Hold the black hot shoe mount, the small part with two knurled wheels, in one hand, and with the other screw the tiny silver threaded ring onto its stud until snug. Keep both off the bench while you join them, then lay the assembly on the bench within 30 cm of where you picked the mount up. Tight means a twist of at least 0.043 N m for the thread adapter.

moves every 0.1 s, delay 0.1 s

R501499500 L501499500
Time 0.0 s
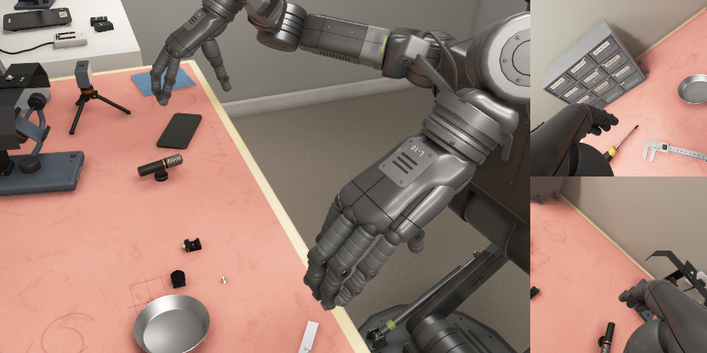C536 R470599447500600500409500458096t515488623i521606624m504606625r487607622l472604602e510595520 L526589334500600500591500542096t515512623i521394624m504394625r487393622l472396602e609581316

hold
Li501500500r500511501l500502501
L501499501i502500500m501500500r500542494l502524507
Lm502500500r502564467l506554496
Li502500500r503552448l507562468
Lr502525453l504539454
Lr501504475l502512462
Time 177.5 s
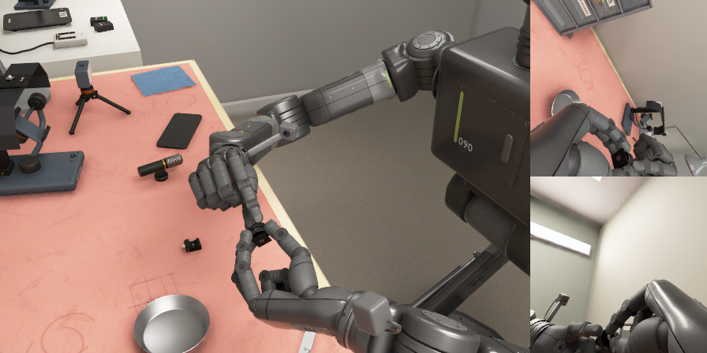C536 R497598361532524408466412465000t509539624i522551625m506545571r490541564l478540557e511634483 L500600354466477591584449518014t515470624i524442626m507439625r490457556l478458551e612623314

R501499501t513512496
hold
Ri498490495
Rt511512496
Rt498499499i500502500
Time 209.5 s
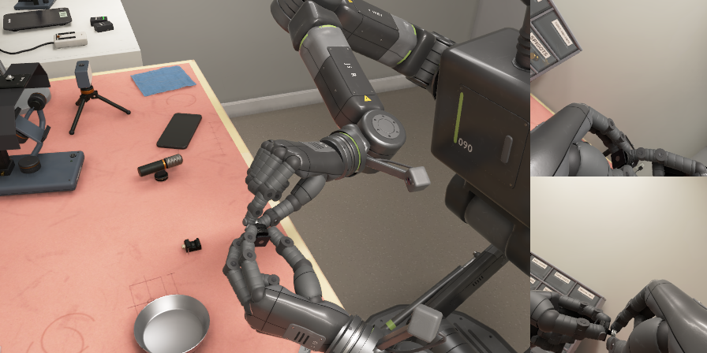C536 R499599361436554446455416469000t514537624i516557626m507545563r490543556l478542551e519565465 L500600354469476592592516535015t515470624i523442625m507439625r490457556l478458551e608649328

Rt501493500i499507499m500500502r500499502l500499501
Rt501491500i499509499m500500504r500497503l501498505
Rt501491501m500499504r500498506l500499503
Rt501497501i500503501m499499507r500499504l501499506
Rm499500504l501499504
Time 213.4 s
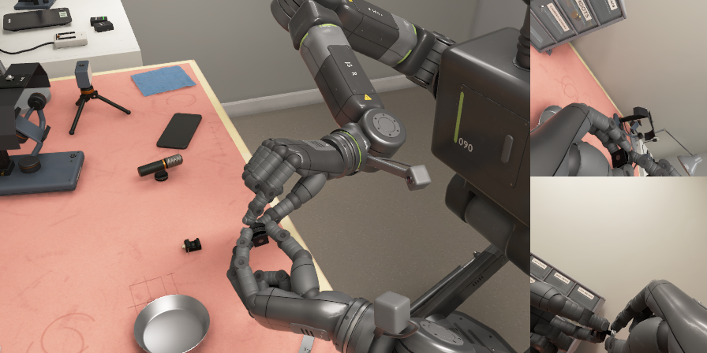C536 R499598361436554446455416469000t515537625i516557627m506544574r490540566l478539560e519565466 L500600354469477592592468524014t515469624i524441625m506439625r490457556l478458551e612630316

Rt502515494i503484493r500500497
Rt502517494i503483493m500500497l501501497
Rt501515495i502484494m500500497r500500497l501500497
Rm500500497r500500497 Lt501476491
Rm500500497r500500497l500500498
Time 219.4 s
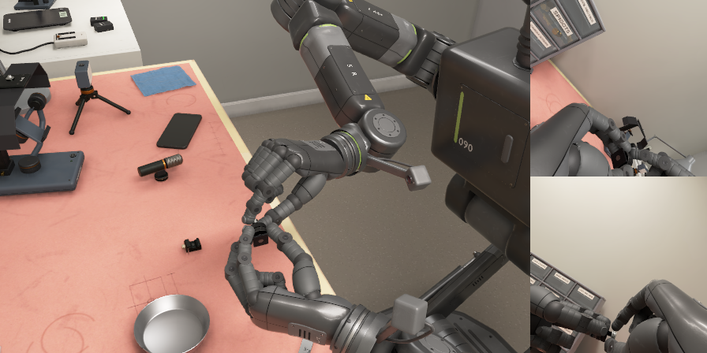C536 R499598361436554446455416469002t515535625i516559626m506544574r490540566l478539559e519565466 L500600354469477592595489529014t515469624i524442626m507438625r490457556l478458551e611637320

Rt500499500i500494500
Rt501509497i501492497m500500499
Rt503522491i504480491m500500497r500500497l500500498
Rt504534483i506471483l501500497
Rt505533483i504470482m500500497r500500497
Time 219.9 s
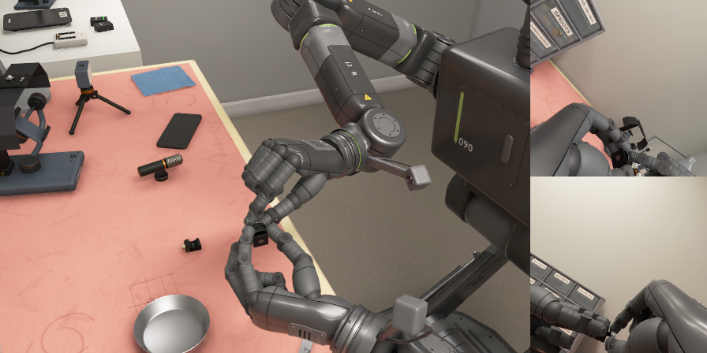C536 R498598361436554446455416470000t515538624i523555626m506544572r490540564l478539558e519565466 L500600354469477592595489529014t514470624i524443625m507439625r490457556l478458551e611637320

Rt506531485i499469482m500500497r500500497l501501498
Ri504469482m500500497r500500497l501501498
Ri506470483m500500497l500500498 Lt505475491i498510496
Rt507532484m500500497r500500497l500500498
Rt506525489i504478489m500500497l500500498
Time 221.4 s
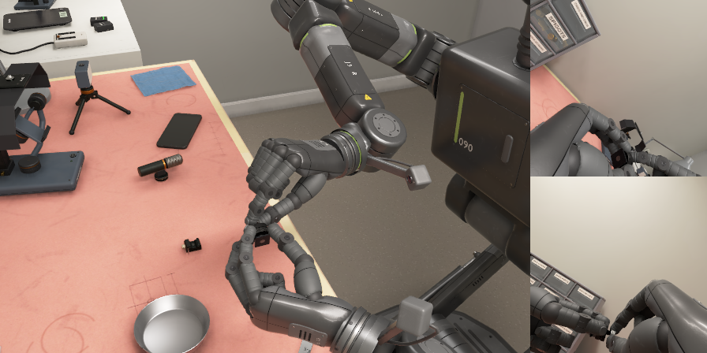C536 R499598361436554446455416469000t515539624i516555625m507545563r490542556l478542551e519565466 L500600354469477592595496531014t516470624i524442625m507439625r490457556l478458551e611640321

Rt506526488i505476488 L500499502497497511500
Rt505523490i504479490
Rt504515495i502487495m500500499
Rt505517494i503485494r500501500
Rt504515495i502486495
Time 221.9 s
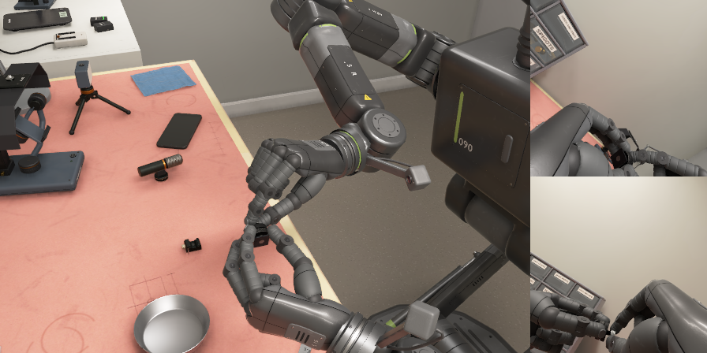C536 R499598361436554446455416469000t515538624i516555625m507545562r490543556l478542551e519565466 L500600354469476592594509534014t516470624i523442626m507439625r490457556l478458551e609646325

L501499503499500501500t500475491
Rt504519493i503483493 L501498503498499506500
Rt505521491i504481491 L501498503497498510500
Rt505524489i504478489m500500501 L500499503498499508500
Rt505527487i504475487
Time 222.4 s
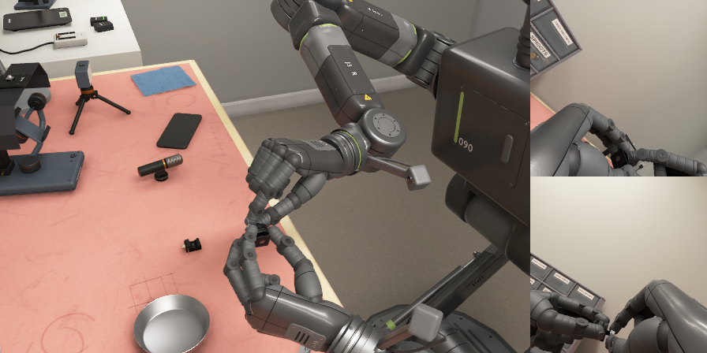C536 R498598361436554446455416469000t515539624i516554625m507545562r490543556l478542551e519565466 L500600354470476592592518535015t516470624i523442626m507439625r490457556l478458551e607649329

Rt506528486i506474486 L500500502499500501500
Rt506529486i506472484
Rt507523489
Rt507520490 L498499502
R500499502500500500500t505491505i499507503m500498511r500497510l501497509
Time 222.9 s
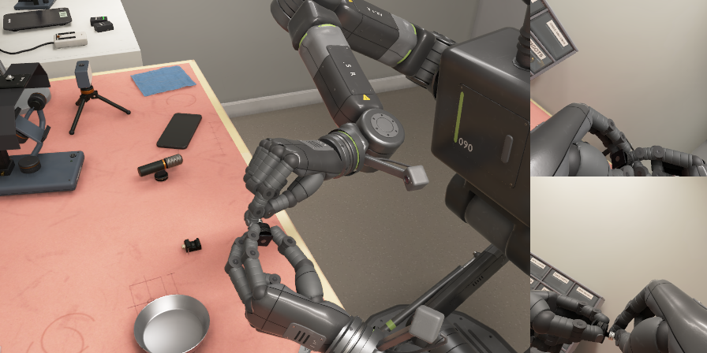C536 R498598361436554446455416470000t509550620i517549623m507545563r490543556l478542551e519565466 L500600354471476593592519534014t514470624i523443625m507439625r490457556l478458551e607650329

Rt506496502i500501500
Rt508509497i502489495m500499506r500498506l501499505 Li499509496
Rt510522488i505475485m500501498r500501498l500501498
Rt510523488i505474485m500500497r500500497l501500497
R501499501m500500497r500500497l501500498
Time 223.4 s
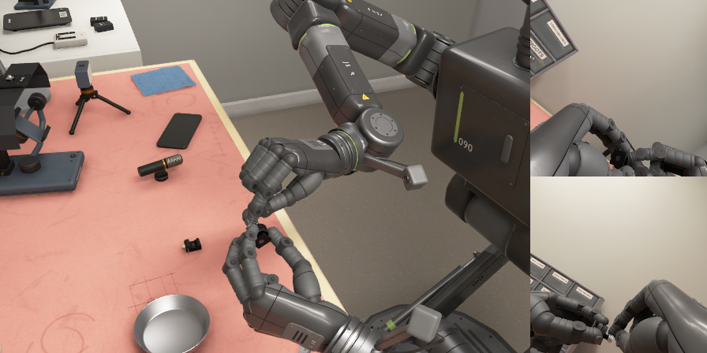C536 R498598361435554446455416470000t508551619i518547622m507544570r490541562l479540556e518565466 L500600354470477593592519534014t513470624i524443625m507439625r490457556l478458551e607650329

Rm500500497r500500497l500501498
Rt509518489i505480488l500500498
Rt509517490i505482489m500500497r500501497l500500498
Rt508513492i505486492m500500498l500500498
Rt506505497i503494497m500499499r499500500l500501500 Lt505475491i498509497
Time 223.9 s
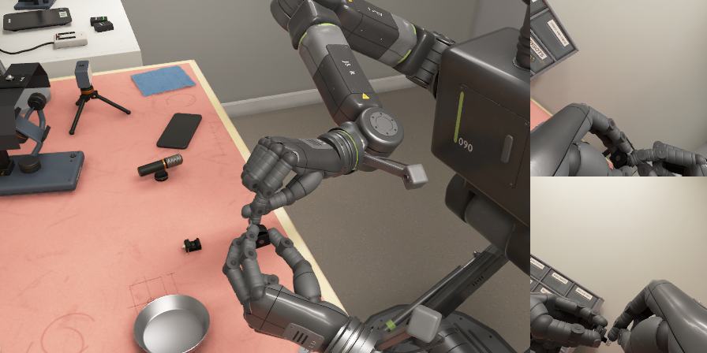C536 R498598361435554446455416470000t508553618i518544621m506545568r490541558l479540553e518565466 L500600354470477593592519534014t513470624i524443625m507439625r490457556l478458551e607650329

Rt504488502i501509503m500499503r500500502l501499502
Rt502475505i500521506m500500504r500499507l500499506
Rt501473505i496525506
Rt502481504m500499504
Rt503490502i498506501r500500502l500500502
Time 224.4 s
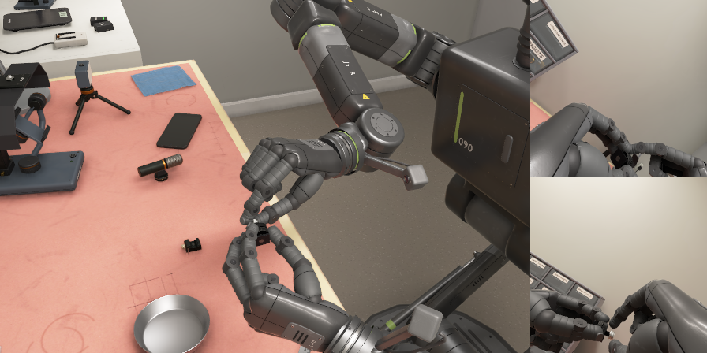C536 R498598361436554446455416469012t512529622i519567627m506545572r490540565l478539559e518565466 L500600354470476592592519535014t515470624i524442625m507439625r490457556l478458551e607650329

R500498502t502497501
Rt501500501i498499499
Ri498499499
Ri498499499
Rt501501500
hold
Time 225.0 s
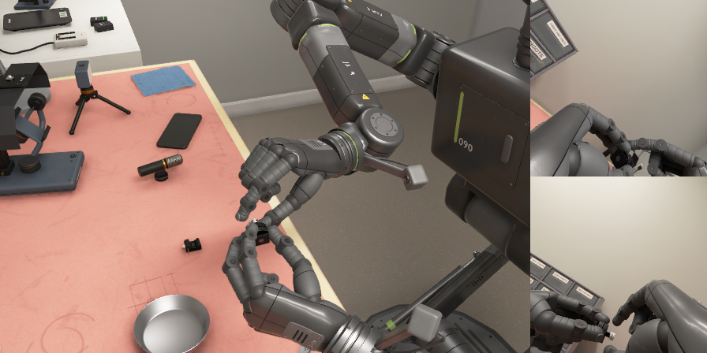C536 R498598361436554446455416469013t514527624i516567626m506543574r490540566l478539560e518565466 L500600354470476592592519535014t515470624i524442625m507439625r490457556l478458551e607650329

Rt501501500i499500499
Rt501500501
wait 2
R502499502498498499500t500499500i500501500
R504500502497495497500 L501499501501500499500
R502500503495492494500 L501499501501500497500
R500498504492489492500 L500499502501501495500
R498498505491487491500 L500497502501501494500
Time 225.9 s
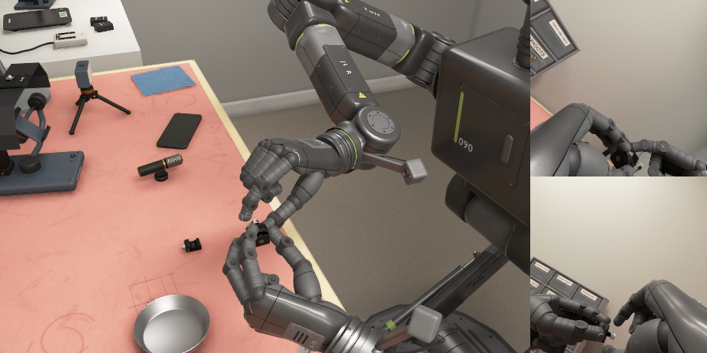C536 R499598361443555439452417470014t515526624i515567625m507543574r490540566l478539560e515568471 L500600354470476592592516535014t515470624i524442625m507439625r490457556l478458551e607648328

R497499505490487490500e487515526 L500498502502502493500
R497499504490486490500e489515524 L501498501502502492500
R498500504490486490500e489519522 L501499501502502491500
R498499504490486490500e489523523 L501498501502502491500
R498499504490487490500e489526522 L501498501503502490500
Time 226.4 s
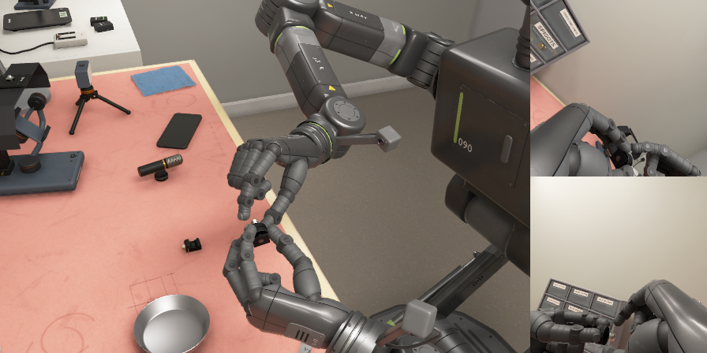C536 R498598362469551420445421471014t515526624i515567625m507543574r490540566l478539560e509576483 L500600354469477592595503532014t515470624i524442625m507439625r490457556l478458551e610642323

R497500504491487489500 L500500501503502489500
R497500504491486490500 L500498501503502490500
R497500504490486490500 L501499501502502490500
R497501503490486490500 L501499502502502490500t504475490i498510496
R497500503490487490500e495550510 L501498501502502491500
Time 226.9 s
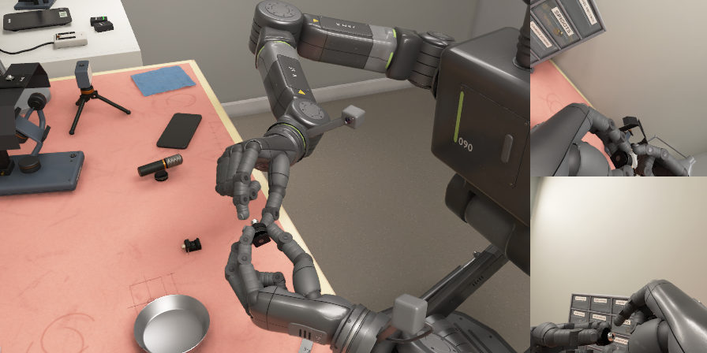C536 R498598362497540408438427470014t515526624i515567625m507543574r490540566l478539560e505592491 L500600354469477592595484528014t515470624i524442625m507439625r490457556l478458551e612635319

R497501503490487490500 L501499502502502492500
R497501503490487490500e501560502 L500498501502502494500
R497500502491488490500 L500498501502501495500
R498501502493490492500e507547495 L500498501501501496500
R499499502495493495500
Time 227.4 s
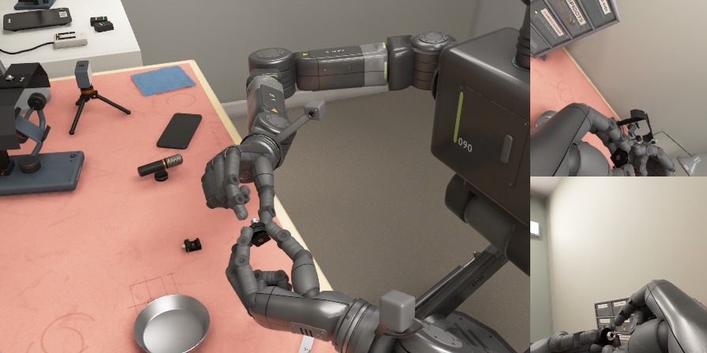C536 R497599363523524406433433467014t515526624i515567625m507543574r490540566l478539560e506617493 L499600354468477592593472525014t516469624i524441626m507439625r490457556l478458551e612631317

R501499502
L501500502500500500500
hold
hold
L501498501
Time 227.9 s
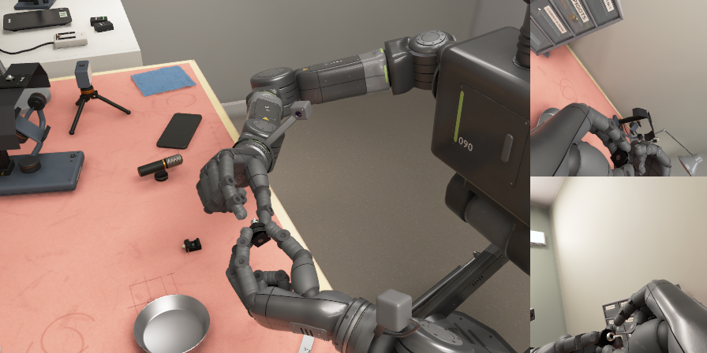C536 R497599363528520406433434466014t515526624i515567625m507543574r490540566l478539560e507621492 L500600354469478592593471525014t516469624i524441626m507439625r490457556l478458551e612631317

hold
hold
L501498500
Lt501476491i498512495
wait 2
R501499500t500503500i500498500
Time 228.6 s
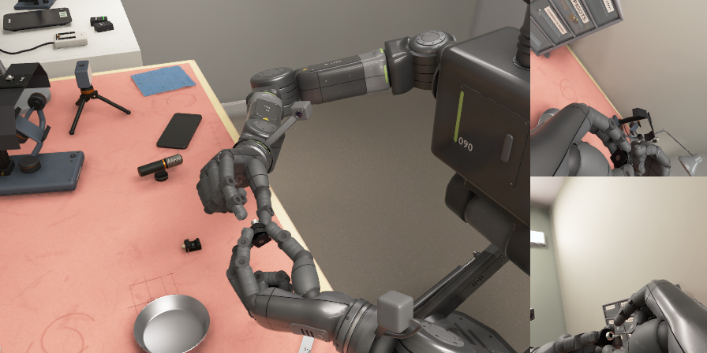C536 R497599363528520406433434466014t515526624i515567625m507543574r490540566l478539560e507621492 L500600354469478592593471525014t515469624i524442625m507439625r490457556l478458551e612631317

R501499498t500505500i500496500
R501499496t500505500e501507493
R502499496i500496500e501507493
Rt500504499i500496499l501500499e501505495
Rt500501500i500499500l501500500
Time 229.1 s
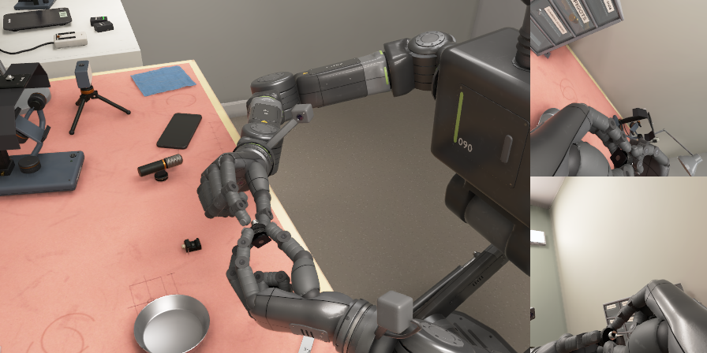C536 R498599361528520406433434466006t515531624i515562625m507543574r490540566l478539560e507623490 L500600354469478592593471525014t515469624i524442625m507439625r490457556l478458551e612631317

Rt500504499i500497499
Rt501508498i501493498m500500497r500500497l500500498
R500499501t500503500i500497500m499500500r500500501l500500501
Rt500499501i500500501m500500501r500500501l500500501
Rt500499500i500503501l500500501
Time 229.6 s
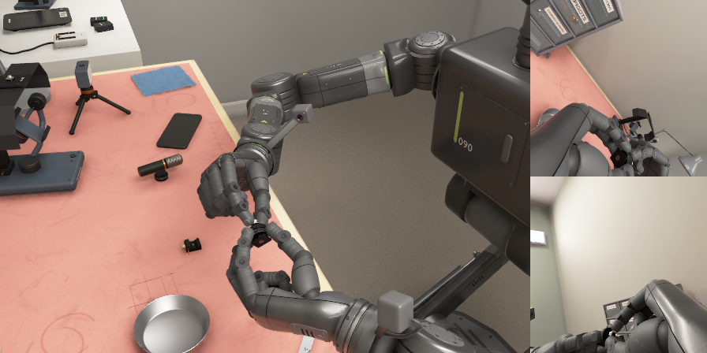C536 R497599361528521406433434466001t515535624i516559625m506543573r490540566l479539560e507623490 L500600354468478592593471525014t515469624i524442625m507438625r490457556l478458551e612631317

Rt501506498i501496498m500500499r500500498l500500498
Rt501512496i502490496m500500497r500500497l501500497
Rt501513496i502489496r500500497
Rt501512496i501490497m500500497r500500497l501501497
Rm500500497r500500497
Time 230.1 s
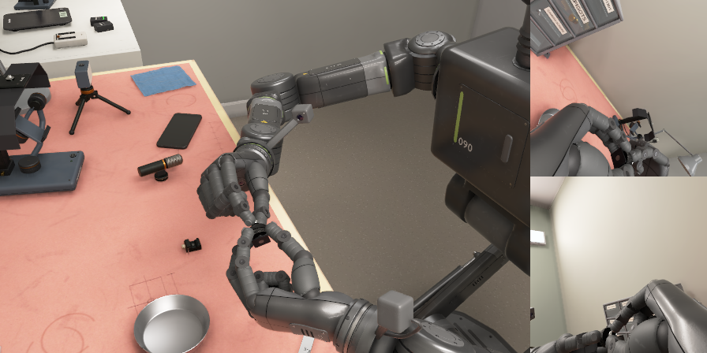C536 R497599361528521406433434466000t515538623i517556624m506543571r490540563l479539557e507623490 L500600354469478592593471525014t515469624i524442625m507438625r490457556l478458551e612631317

Rm500500497r500500497l500500498
Rt502512496i502490496m500500497r500500497l500500498
Rm500500497l500500498
Rm500500497r500501497l500501498
hold
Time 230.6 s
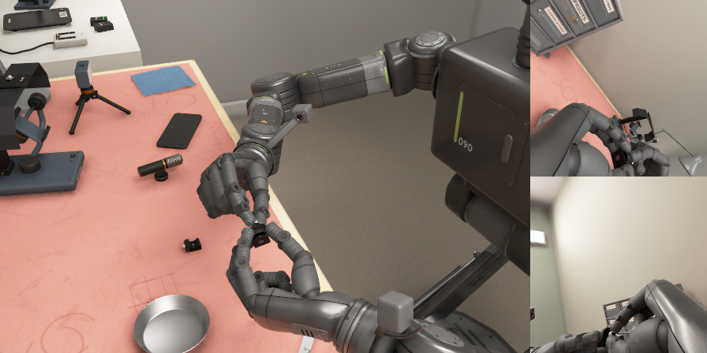C536 R497599361528521406433434466000t515538623i517556624m506544567r490540559l479540553e507623490 L500600354469478592593471525014t515469624i524442625m507438625r490457556l478458551e612631317

R501498501500500498500t502513496m500500497l500501498
R501498501502502490500r499501499
R501498501505505480500
R501498501509507469500m500501499r499501499l500501499
R501499501512508461500
